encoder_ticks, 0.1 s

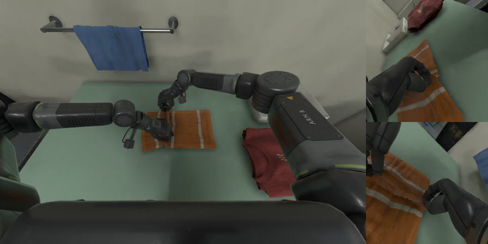R joints 84 9 -102 66 114 -44 -43, 509 87 55, 1 1 -100, 4 100 1, 0, tips 18 45 121, 22 60 126, 5 60 126, -12 53 122, -28 55 110. L joints 84 52 -106 124 82 -38 -15, 326 91 56, 0 0 -100, -10 100 0, 2, tips 17 -44 122, 20 -61 126, 4 -59 125, -13 -54 122, -27 -55 109. Torso joints 298. Base. Head 0 54. Camera 83 2 576, 55 0 -84, 0 -100 0
3009,2153,888,2799,3340,1548,1554,0,18,45,121,22,60,126,5,60,126,-12,53,122,-28,55,110,2999,2639,842,3453,2976,1615,1877,2,17,-44,122,20,-61,126,4,-59,125,-13,-54,122,-27,-55,109,298,0,0,2048,2048,2668

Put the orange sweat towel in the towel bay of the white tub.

3041,2191,879,2839,3363,1541,1553,1,18,63,112,20,43,119,5,51,121,-12,54,122,-28,55,110,3018,2605,860,3463,2969,1594,1933,0,19,-65,112,20,-44,119,5,-50,121,-13,-54,122,-27,-55,109,297,0,0,2048,2047,2667
